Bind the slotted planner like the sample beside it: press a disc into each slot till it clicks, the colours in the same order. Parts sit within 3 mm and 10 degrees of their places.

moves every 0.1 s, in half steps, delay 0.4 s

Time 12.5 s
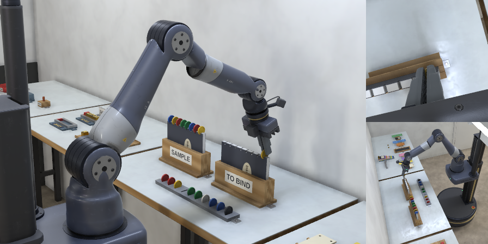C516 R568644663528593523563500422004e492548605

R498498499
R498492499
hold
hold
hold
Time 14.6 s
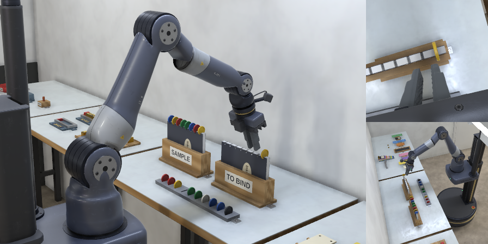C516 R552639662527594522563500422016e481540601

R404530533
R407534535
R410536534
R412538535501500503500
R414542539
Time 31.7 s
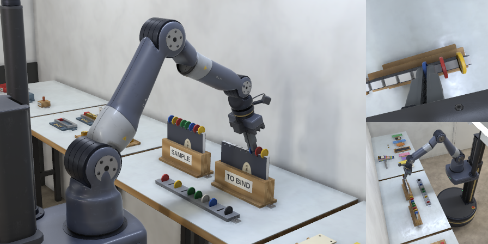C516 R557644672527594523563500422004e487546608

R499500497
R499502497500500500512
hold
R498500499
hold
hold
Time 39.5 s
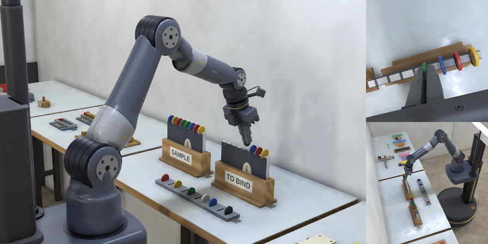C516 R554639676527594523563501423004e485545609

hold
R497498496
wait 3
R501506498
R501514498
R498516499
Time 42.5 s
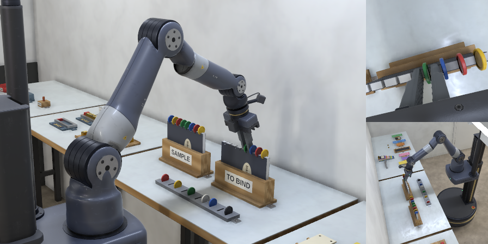C516 R554644676527594523563501423016e486547610

R474472482
R445474471
R419488464499500502500
R403508465498500504500
R400528470
R400546479496500503500
R402556485
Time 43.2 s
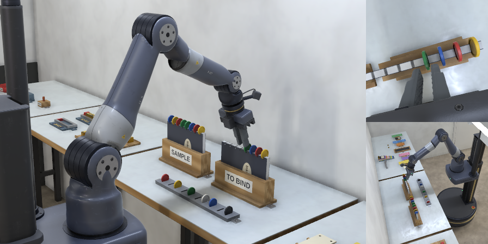C516 R545640672527594523563501423016e478540605

R409566488498500504500
R420570494
R436578501499500502500
R452578504499500502500
R472568506
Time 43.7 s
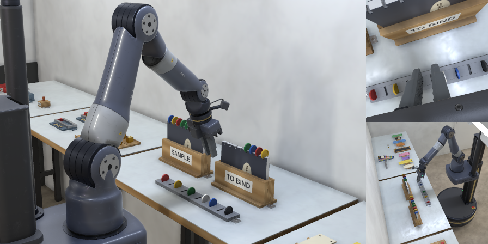C516 R519651666525595521563500422016e469537604

R493546505
R501522503
R501506498
hold
hold
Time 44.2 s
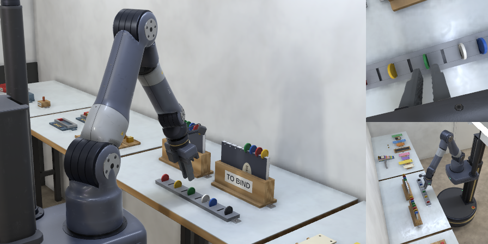C516 R506670667524595520563500422016e471543616

R504510502
R507524504
R507530504
R507526504
R505520503
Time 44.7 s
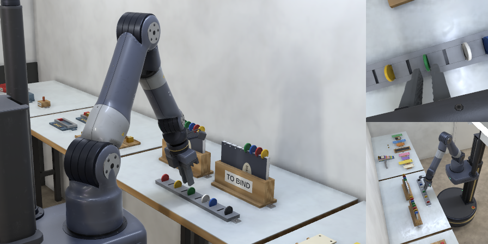C516 R506673667524595520563500422016e472544617

R504514502
R503510499
R503506499
hold
hold
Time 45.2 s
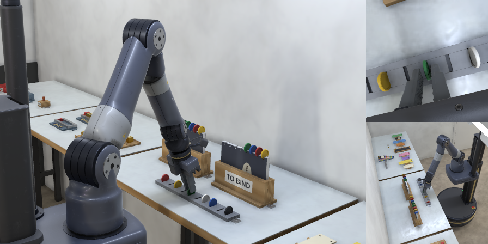C516 R508680669524595520563500422016e475549622

R500498500500500500484
hold
hold
hold
hold
hold
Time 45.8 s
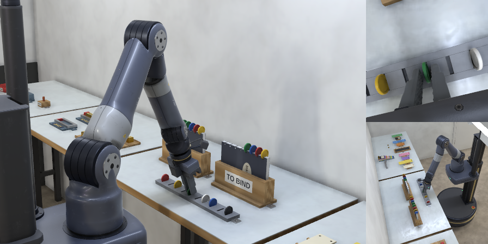C516 R508680669524595520563500422012e475549623

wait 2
R499482497
R502462496
R506438497
R513422498
R522410500501500498500
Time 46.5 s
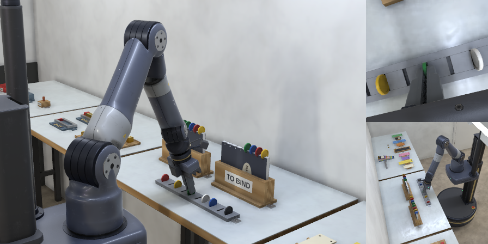C516 R508679669524595520563500422004e475549622

R535408502
R548416503501500498500
R561418505
R568430508501500498500
R576436515504500497500
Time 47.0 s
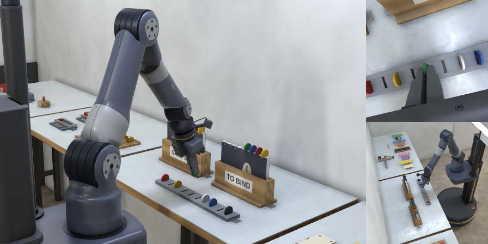C516 R513659669525595520563500422004e470539609

R584448521
R586460525502500496500
R584478530
R572492531
R552504525
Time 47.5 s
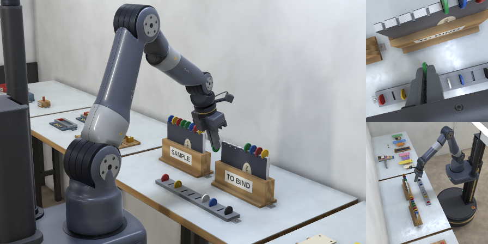C516 R532640673526594522563501423004e473538604

R531512518
R513508509
R504502502
R499498497503500499500
hold
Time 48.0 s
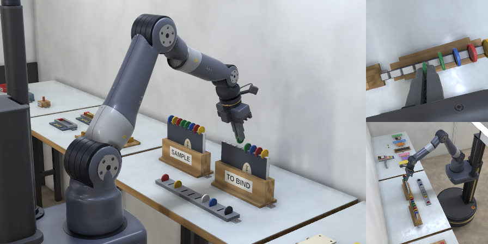C516 R549638681527594522563501423004e483545611

hold
R499508497
R499516497
R499516497
R499514497
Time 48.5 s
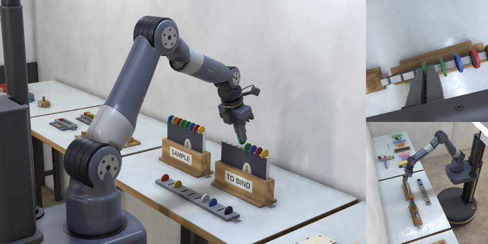C516 R550639681527593523563501423004e483545611

R499512497
R499512497
R499514497
R499514497
R499516497
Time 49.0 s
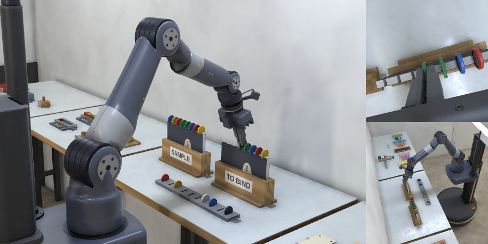C516 R550643681527593523563501423004e484547612

hold
R499510497
R499502497
R501496498
R501492498
hold
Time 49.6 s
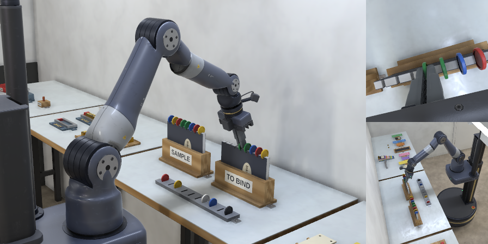C516 R550644681528593524563501423004e484547612

R499492497
hold
hold
hold
R499498497
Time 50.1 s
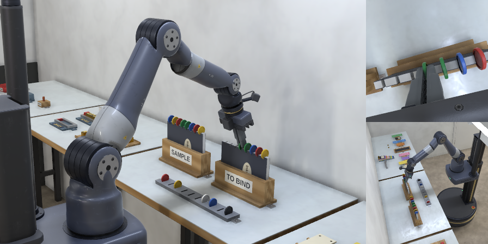C516 R550644681527594523563501423004e484547612

R499502497498500499512
hold
hold
hold
hold
hold
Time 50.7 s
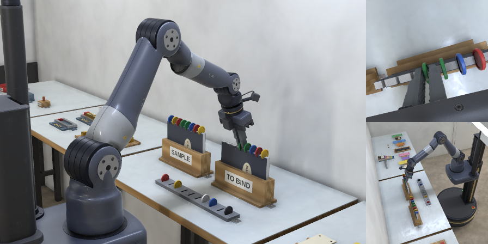C516 R550644681527594523563501423016e484547613

R490486493
R475474487
R449474485
R425482483
R407498492499500502500
R400512502
R401524511
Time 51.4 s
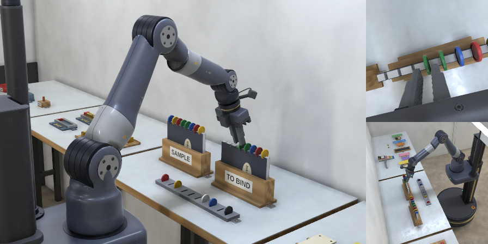C516 R544640679527594523563500423016e480543610

R404530515
R406536521499500502500
R407540523
R412542526499500502500
R415544528
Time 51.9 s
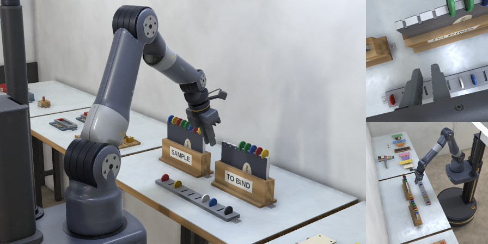C516 R518644680527594522563500422016e468538608

R418552531
R425556531
R439560531499500502500
R450562530
R474552520
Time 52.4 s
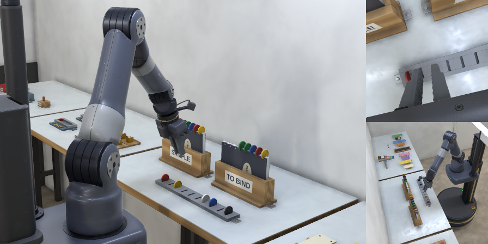C516 R494657688526594521563500422016e461542618

R492536511
R501520503
hold
hold
hold
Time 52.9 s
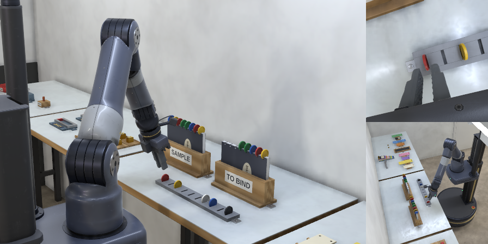C516 R483671695526594520563500422016e458550630

hold
R502510501
R504524505
R506528505
R507526504
R506520501502500501500
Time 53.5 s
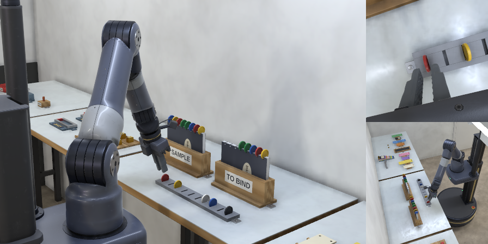C516 R483673695526594521563500422016e458551631

R504516500
R503508499
R502504501
hold
hold
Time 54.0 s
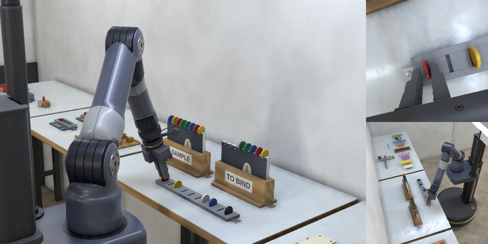C516 R485680697525594521563500422016e460555635

R499498497500500500484
hold
hold
hold
hold
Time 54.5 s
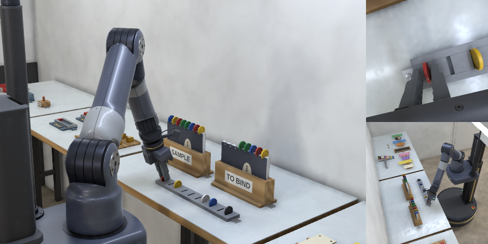C516 R485681697525594521563500422012e460556636

hold
R501480498
R504460497
R511436492
R520420488
R537412481501500498500
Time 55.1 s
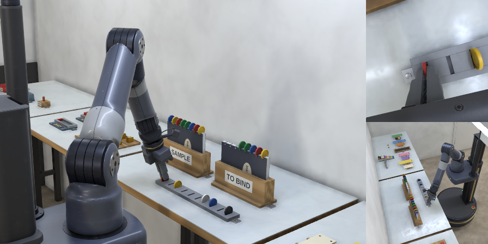C516 R485679697525594521563500422004e460555635

R552418473
R566422469
R573432468
R579442469501500498500
R586446470
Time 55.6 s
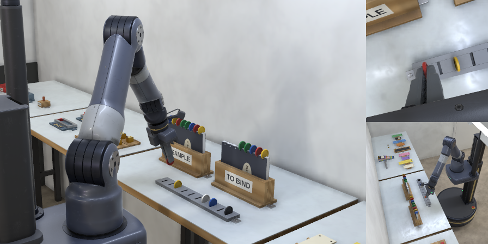C516 R493659693526594522563500422004e461544622

R590452470
R593458474
R599464480501500498500
R596472485
R593484495501500498500
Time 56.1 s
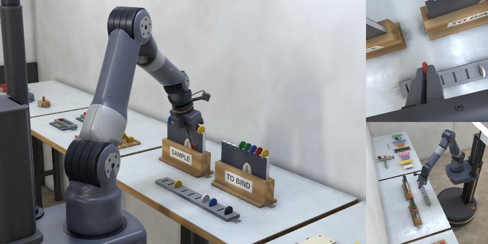C516 R515643686526594522563501422004e467539611

R586494504
R564506511
R536512512
R514508507
R504502502
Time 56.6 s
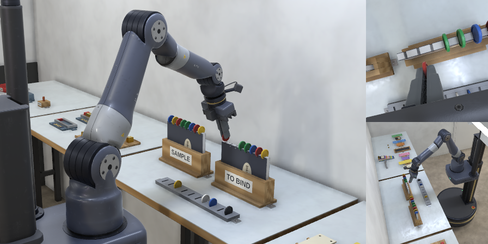C516 R541637684527594523563501423004e478543611

hold
hold
hold
R498506499
R498516499
R499518497503500499500
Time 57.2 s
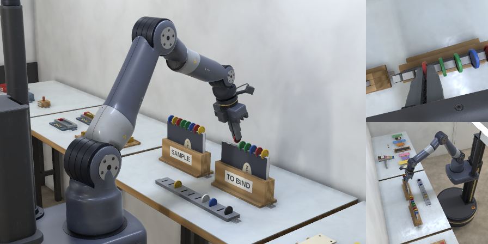C516 R546639686527594523563500423004e482546613

R499512497
R499510497
R499512497
R499514497
R499514497
R499516497
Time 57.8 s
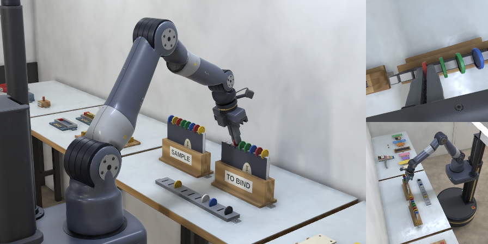C516 R546643686527593524563501423004e483547614

hold
R499510497
R499504497
R499498497
R499494497
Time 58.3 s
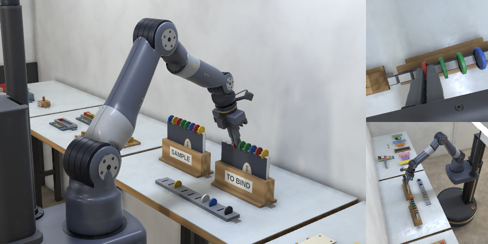C516 R545644686528593524563501423004e483547615

R501492498
hold
hold
hold
R499500497
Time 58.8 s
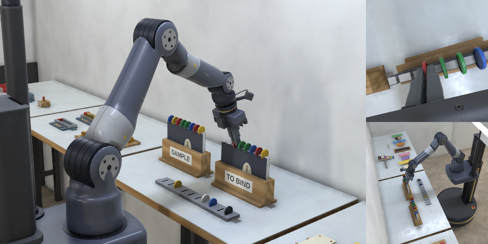C516 R545644686527593524563501423004e483547614

R499502497498500499512
hold
hold
hold
hold
hold
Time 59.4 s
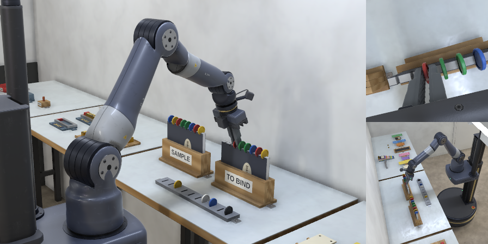C516 R546644686527593523563501423016e483548615

R490486493
R479474484
R454472476
R430482470499500502500
R416500472
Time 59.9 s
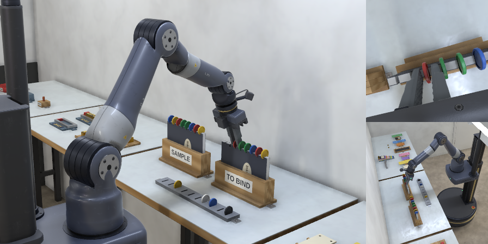C516 R545643686527593523563500423016e482547614

R408518477499500502500
R405532484498500504500
R408540490
R414548496
R417554499499500502500
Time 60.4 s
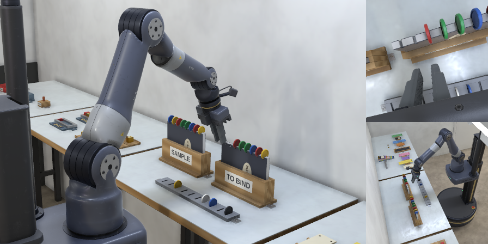C516 R526641679527594523563501423016e471539607

R422560502
R429566506499500502500
R445570510499500502500
R461568509
R480554508
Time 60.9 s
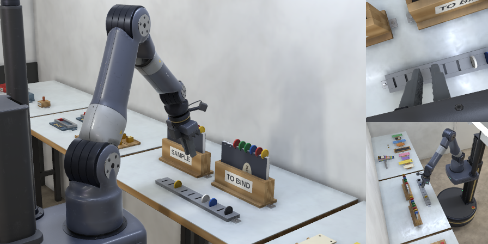C516 R503655678525594521563500422016e464539612

R495536506
R501518503
hold
hold
hold
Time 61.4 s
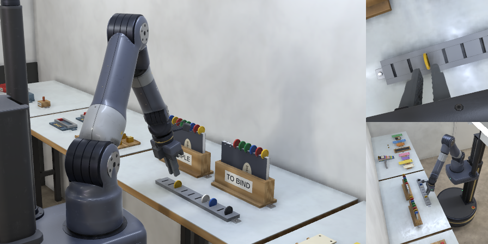C516 R494671681525595520563500422016e464546623

hold
R504510500
R510522503
R509528505
R507526504
R505520503
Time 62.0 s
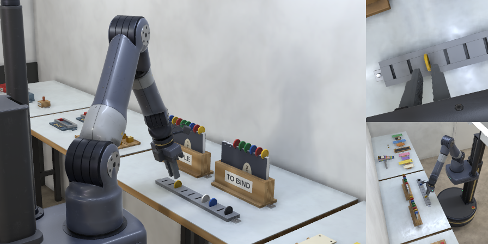C516 R494673681525595521563500422016e465547624

R506516501
R504508500500500500500
R501504498
hold
R501500498
